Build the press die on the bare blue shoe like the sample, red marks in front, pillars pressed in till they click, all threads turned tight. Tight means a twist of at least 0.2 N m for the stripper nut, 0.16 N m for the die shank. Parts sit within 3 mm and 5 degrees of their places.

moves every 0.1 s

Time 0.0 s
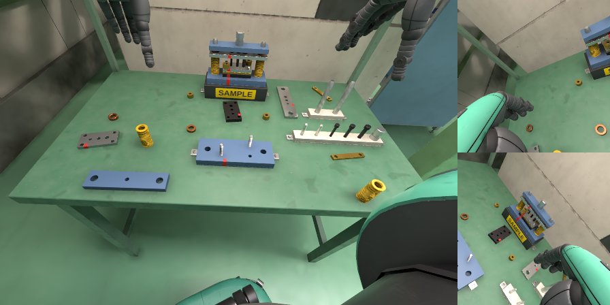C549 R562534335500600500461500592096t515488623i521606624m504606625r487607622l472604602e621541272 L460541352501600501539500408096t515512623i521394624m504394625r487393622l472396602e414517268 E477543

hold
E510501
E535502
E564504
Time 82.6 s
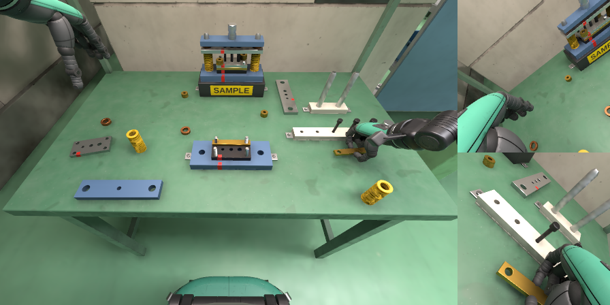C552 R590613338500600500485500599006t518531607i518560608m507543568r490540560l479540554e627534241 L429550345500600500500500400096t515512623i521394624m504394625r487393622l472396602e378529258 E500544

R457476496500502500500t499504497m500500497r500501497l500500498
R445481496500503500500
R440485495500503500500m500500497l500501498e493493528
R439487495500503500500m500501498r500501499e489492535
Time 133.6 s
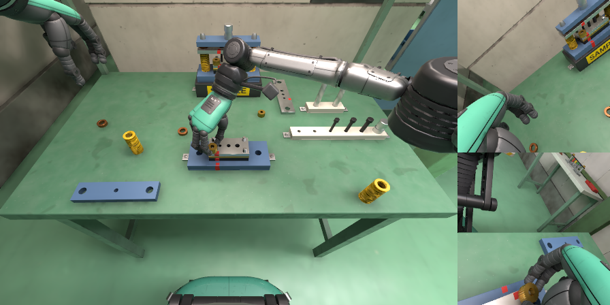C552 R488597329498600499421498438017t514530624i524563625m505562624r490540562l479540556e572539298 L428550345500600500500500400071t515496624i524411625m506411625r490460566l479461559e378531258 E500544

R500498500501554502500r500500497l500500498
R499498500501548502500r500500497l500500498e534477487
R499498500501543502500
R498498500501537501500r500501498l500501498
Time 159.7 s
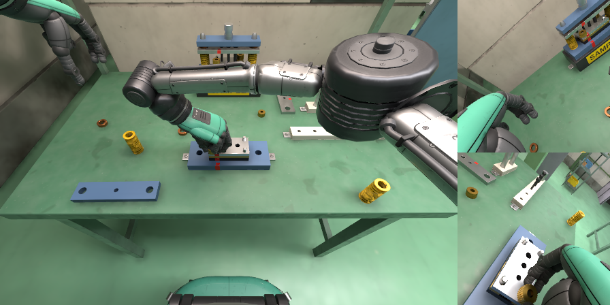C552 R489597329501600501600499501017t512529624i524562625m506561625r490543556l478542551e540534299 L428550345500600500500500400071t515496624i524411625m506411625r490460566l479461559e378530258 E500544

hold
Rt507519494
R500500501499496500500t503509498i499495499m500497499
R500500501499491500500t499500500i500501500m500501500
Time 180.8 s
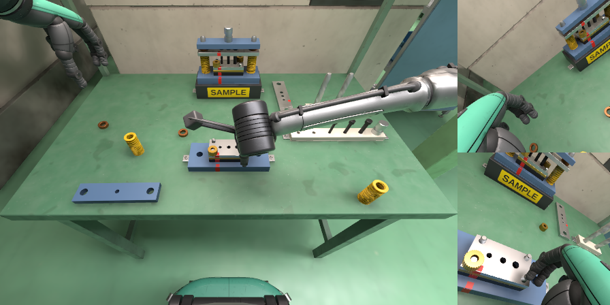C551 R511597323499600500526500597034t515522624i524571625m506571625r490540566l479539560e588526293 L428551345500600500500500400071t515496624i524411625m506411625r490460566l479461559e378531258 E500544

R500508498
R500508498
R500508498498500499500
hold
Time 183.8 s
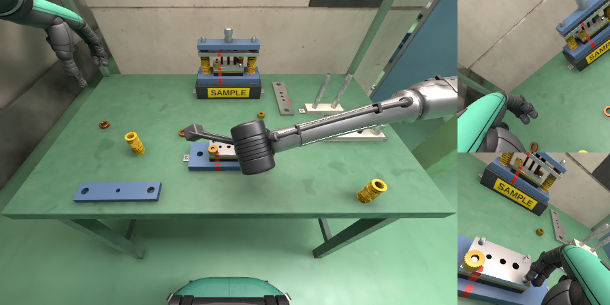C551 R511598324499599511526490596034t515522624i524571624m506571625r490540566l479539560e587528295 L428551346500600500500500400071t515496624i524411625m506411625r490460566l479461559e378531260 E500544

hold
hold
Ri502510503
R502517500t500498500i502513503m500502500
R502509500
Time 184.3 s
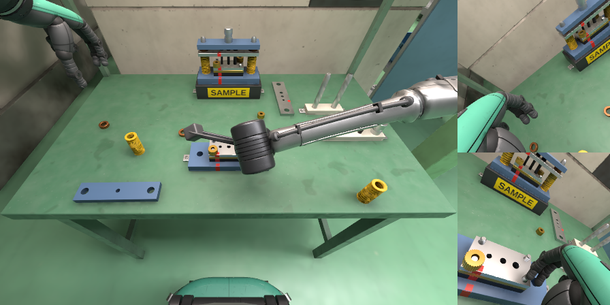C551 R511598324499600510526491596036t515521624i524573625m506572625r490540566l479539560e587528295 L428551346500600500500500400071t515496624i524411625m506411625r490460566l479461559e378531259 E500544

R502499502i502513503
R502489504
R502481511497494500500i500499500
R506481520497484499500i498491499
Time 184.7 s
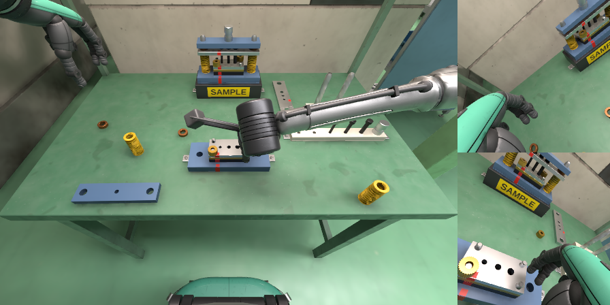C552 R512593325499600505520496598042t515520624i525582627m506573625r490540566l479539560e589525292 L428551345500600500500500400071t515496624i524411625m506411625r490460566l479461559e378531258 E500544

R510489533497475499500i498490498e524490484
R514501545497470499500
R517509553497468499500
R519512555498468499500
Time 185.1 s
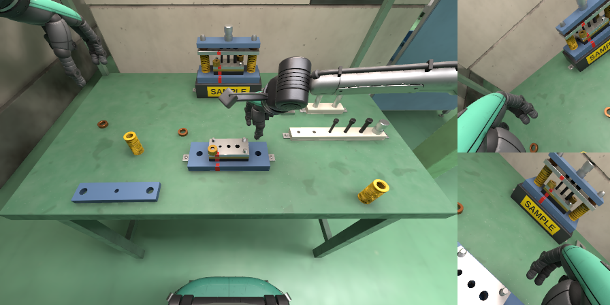C552 R517593345501600499476501597038t515520624i524573625m506573625r490540566l479539560e599524286 L428550345500600500500500400071t515496624i524411625m506411625r490460566l479461559e378531258 E500544

R518512552498469500500e502504499
R516511547498472501500e494503505
R514509544499474501500e488509510
R513511542499475501500e483519513
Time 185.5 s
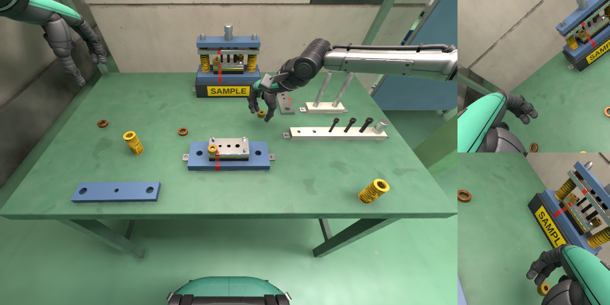C552 R524597365501600496440503580038t515520624i524573625m506573625r490540566l479539560e597526288 L428550345500600500500500400071t515496624i524411625m506411625r490460566l479461559e378531258 E500544

R513511542499475501500e477530515
R513514538499476501500
R510521529498478501500
R507523521499481501500
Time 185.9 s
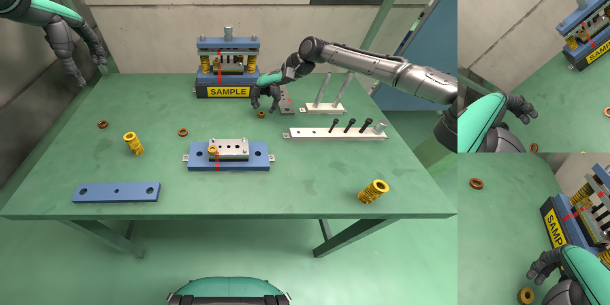C552 R528604379500600493417504555038t515520624i524573625m506573625r490540566l479539560e584540295 L428550345499600500500500400071t515496624i524411625m506411625r490460566l479461559e378531258 E500544

R504522511500489500500
R503517503
R502509500
R502502500501500500500
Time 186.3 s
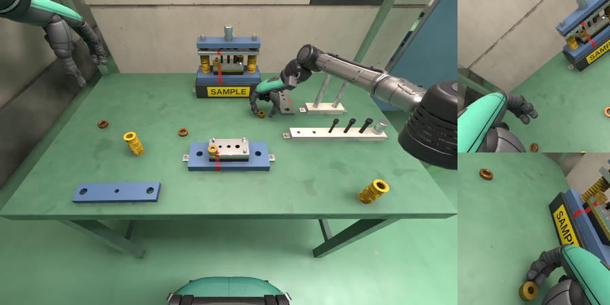C552 R529610381501600494413504550038t515520624i524573625m506573625r490540566l479539560e576545297 L428550345500600500500500400071t515496624i524411625m506411625r490460566l479461559e378531258 E500544

hold
R500500500
hold
hold
hold
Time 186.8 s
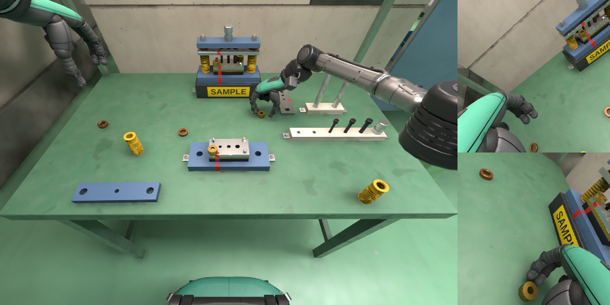C552 R529610381501600494413503550038t515520624i524573625m506573625r490540566l479539560e576545297 L428550345500600500500500400071t515496624i524411625m506411625r490460566l479461559e378531258 E500544

R501500500
hold
hold
hold
R497493500503500500500
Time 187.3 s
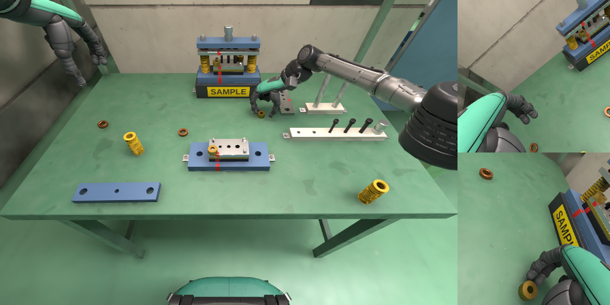C552 R529610381501600494413503550038t515520624i524573625m506573625r490540566l479539560e576545297 L428550345500600500500500400071t515496624i524411625m506411625r490460566l479461559e378531258 E500544

R495489502506500501500
R496500501
R499515500502500500500
R500515500
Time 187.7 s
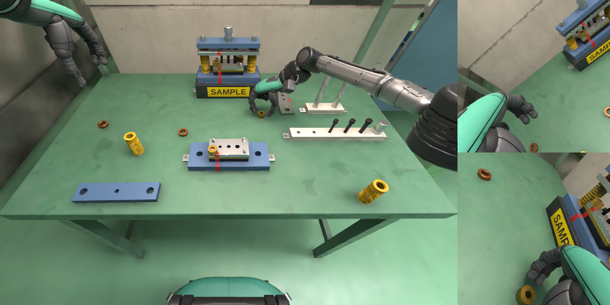C552 R527611382500600500413500550038t515520624i524573625m506573625r490540566l479539560e578546296 L428550345500600500500500400071t515496624i524411625m506411625r490460566l479461559e378531258 E500544

hold
hold
hold
hold
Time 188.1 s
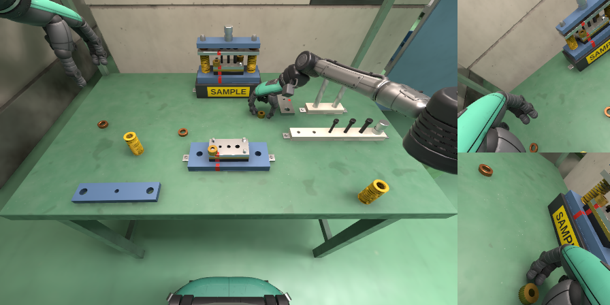C552 R528612382500600500413500550038t515520624i524573625m506573625r490540566l479539560e578547296 L428550345500600500500500400071t515496624i524411625m506411625r490460566l479461559e378531258 E500544

hold
Rt500503500i500495500m500495500
hold
Rt500503500i500495500m500495500
Rt500503500i500495500m500495500
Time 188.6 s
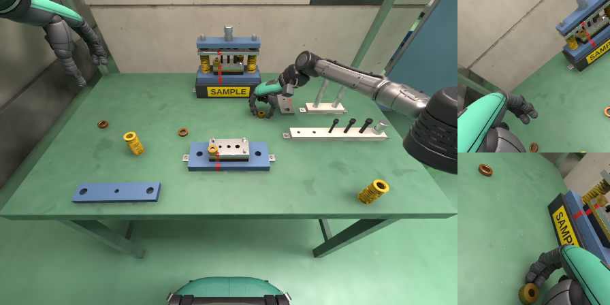C552 R528612382500600500413500550032t515522624i524569625m506569625r490540566l479539560e578547296 L428550345500600500500500400071t515496624i524411625m506411625r490460566l479461559e378531258 E500544

Rt500503500i500495500m500495500
Rt500503500i500495500m500495500
Rt500504500i500495500m500495500
Ri500495500m500495500
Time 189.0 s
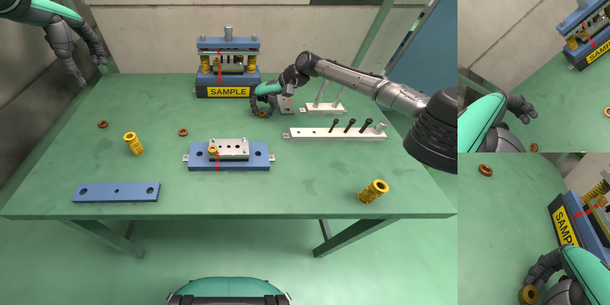C552 R528612382500600500413500550022t515526624i524563626m506562626r490540566l479539560e578547296 L428550345500600500500500400071t515496624i524411625m506411625r490460566l479461559e378531258 E500544

Rt500499500i500497500m500499500
Rt500506499i500498499m500497498r500500499
Rt501513497i499496498m500495497r500500497l500500498
Rt502519495i499493497m500493496
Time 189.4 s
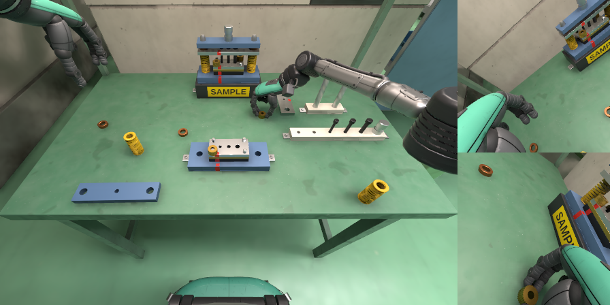C552 R528612382500600500413500550020t515526624i524561625m506561625r490540565l479539559e578547296 L428551345500600500500500400071t515496624i524411625m506411625r490460566l479461559e378531258 E500544

R500496500t501517495r500500497l501500497
R500489500i499492498m499492497r500500497
R499482498500494500500r500500497l501501497
R497478493500484500500i498491497m499491497r500500497
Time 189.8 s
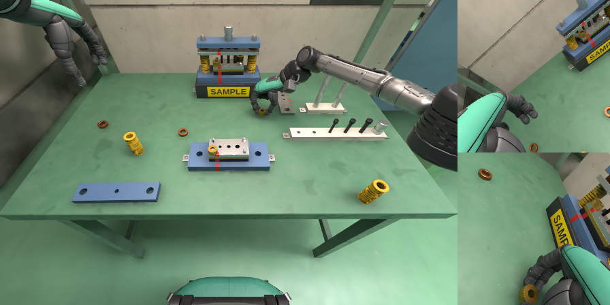C552 R527608382500600500412500547018t515528624i524561625m506561625r491540561l480539556e579545296 L428550345500600500500500400071t515496624i524411625m506411625r490460566l479461559e378531258 E500544

R494478487499475500500r500500497l500500498
R492481481499470500500l500500498e487492505
R489485476500467500500r499501498l500500498e487493505
R489488474500467500500e487495505
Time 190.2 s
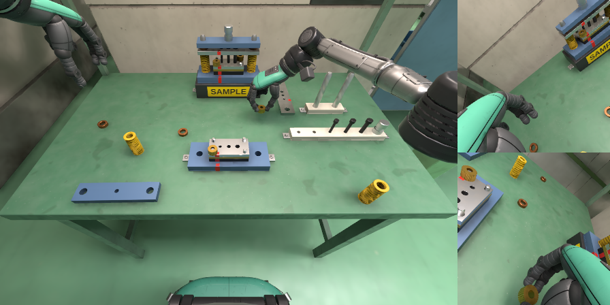C552 R524600374500600500400500507018t515528624i524560625m506560625r491540558l479540553e574542297 L428550345500600500500500400071t515496624i524411625m506411625r490460566l479461559e378531258 E500544

R488488473499467500500
R489489473499466500500m500492497r500501499l500501499
R489488474499466500500
R488489473499466500500
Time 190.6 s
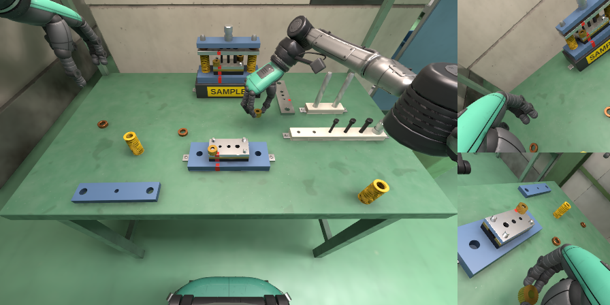C552 R520595363500600500409500459018t515528624i524560625m506560625r490541557l479541552e568541299 L428550345500600500500500400071t515496624i524411625m506411625r490460566l479461559e378531258 E500544

R488488473499467500500r500501499l500501499
R488488473499467500500
R489488473500467500500e489491503
R489489473500466499500e490490502
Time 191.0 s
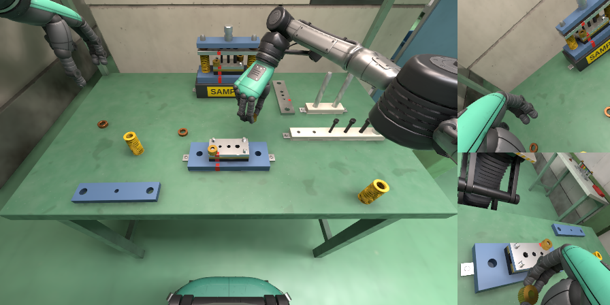C552 R515590352499600500439500421018t515528624i524560625m506560625r490542556l478542551e563538300 L428550345500600500500500400071t515496624i524411625m506411625r490460566l479461559e378531258 E500544

R489490474500466499500e489493501
R489492474499467500500e489495502
R491497479499469500500
R494507485499473500500
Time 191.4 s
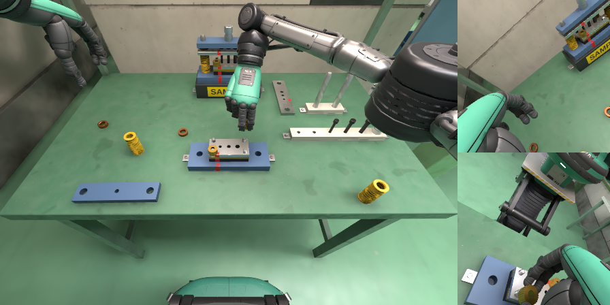C552 R511587342500600500483500401018t515528624i524560625m506560625r490542556l478542551e559536301 L428550345500600500500500400071t515496624i524411625m506411625r490460566l479461559e378531258 E500544

R496513491499482499500
R499514497500492499500
R500509499500498500500
hold
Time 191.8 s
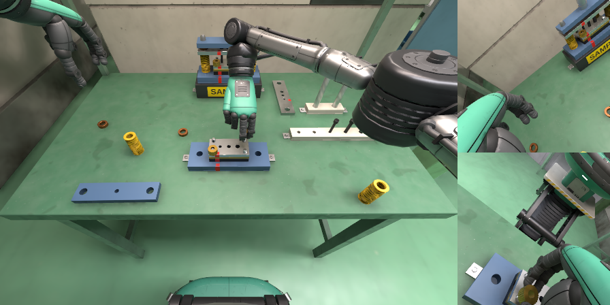C552 R510593340500600500500500400018t515528624i524560625m506560625r490542556l478542551e556538300 L428551345500600500500500400071t515496624i524411625m506411625r490460566l479461559e378531258 E500544

hold
R500500500
hold
R500501500
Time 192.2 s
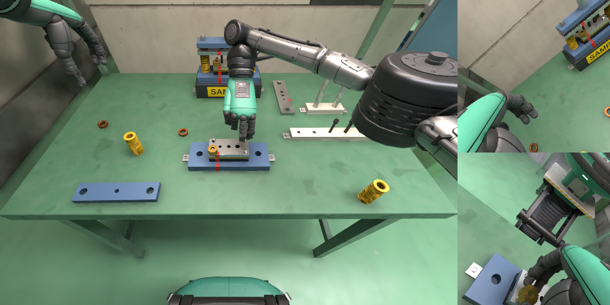C552 R510593340500600499500499400018t515528624i524560625m506560625r490542556l478542551e556538301 L428550345500600500500500400071t515496624i524411625m506411625r490460566l479461559e378531258 E500544

R501503500500500501500
R501504499
R501505499499500501500
R500505500499500501500
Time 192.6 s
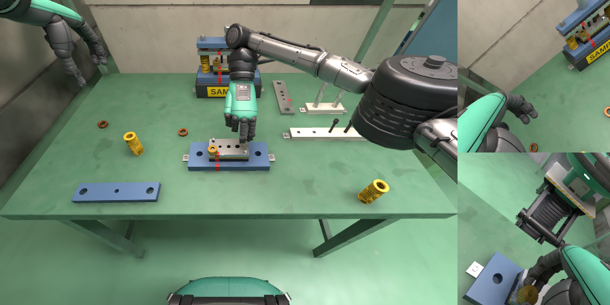C552 R510595340499600498500498400018t515528624i524560625m506560625r490542556l478542551e556539300 L428550345500600500500500400071t515496624i524411625m506411625r490460566l479461559e378531258 E500544

R499505500
R500505500
R500506500
R500504500
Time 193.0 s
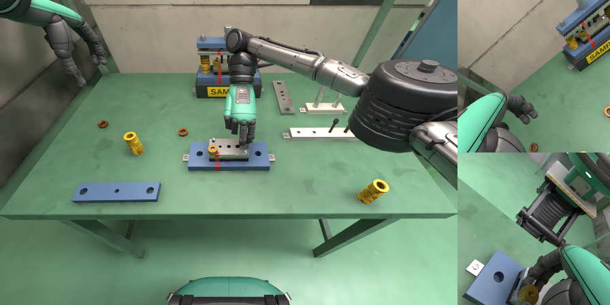C552 R510597340498600498500498400018t515528624i524561625m506561625r490542556l478542551e556540301 L428550345500600500500500400071t515496624i524411625m506411625r490460566l479461559e378531258 E500544

R500500500
hold
hold
R501500500
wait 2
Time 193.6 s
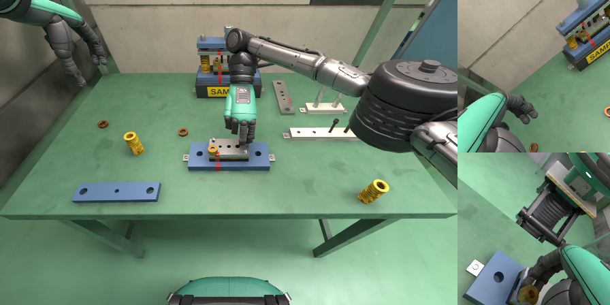C552 R510597339498600498500498400018t515528624i524560625m506561625r490542556l478542551e556540300 L428550345500600500500500400071t515496624i524411625m506411625r490460566l479461559e378531258 E500544

R500500501500525500500
R500500501501549500500t500519494i498490497m500490495r499501499
R501500501501559500500e561507489
R501500501500561501500t501519494m500489495
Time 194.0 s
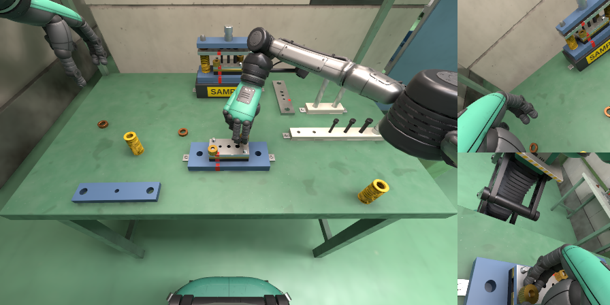C552 R510597340498600501447500415018t514529623i524561625m506561625r490543556l478542551e572543298 L428550345500600500500500400071t515496624i524411625m506411625r490460566l479461559e378531258 E500544

R501500501500561501500e561503478
R501500501500560501500
R501499501500557501500i498489496e547491475
R501499502501553501500
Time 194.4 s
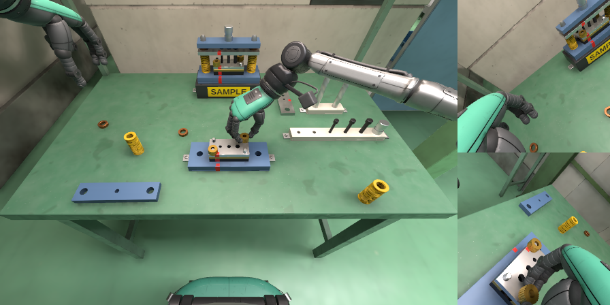C552 R509597339499600501401499486018t514529623i524561625m507561625r489543556l478542551e595542289 L428550345500600500500500400071t515496624i524411625m506411625r490460566l479461559e378531258 E500544

R500499502501549501500
R500499501501544501500
R501499501501541501500
R501499501500541500500
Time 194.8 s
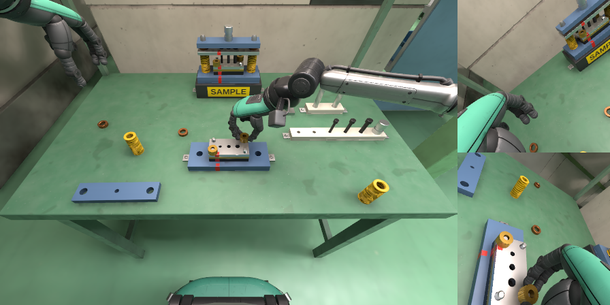C552 R509597339500600502413499550017t515528624i524561625m507561625r489543556l478542551e602537283 L428550345500600500500500400071t515496624i524411625m506411625r490460566l479461559e378531258 E500544

R500499501500542500500
R500499501501544500500
R500499501501549501500t503520494
R500499502500556501500
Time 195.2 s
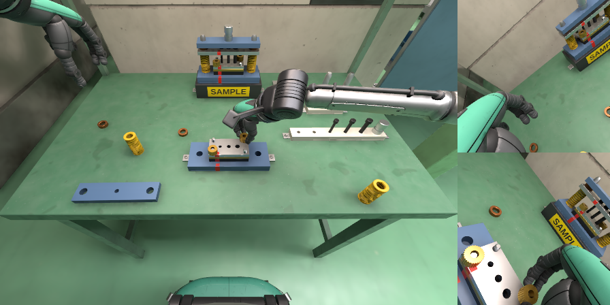C552 R510597340501600502453499588017t515528624i524560625m507561625r489543556l478542551e599538286 L428550345500600500500500400071t515496624i524411625m506411625r490460566l479461559e378531258 E500544

R500499502500560500500e459506525
R500499501500560500500
R500499501500560500500e448509522
R499500500500560500500e446497519
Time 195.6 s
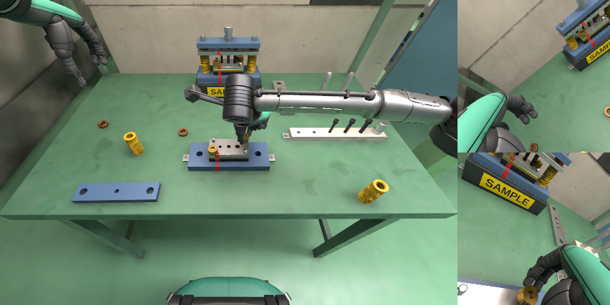C552 R510597340501600501547499588018t515527624i524560625m507560625r489543556l478542551e581542296 L428550345499600500500500400071t515496624i524411625m506411625r490460566l479461559e378531258 E500544

R499500500499560499500e446479516
R499499500499560499500e446469512
R499499500499561500500e450470507
R499499500499559500500e456473501
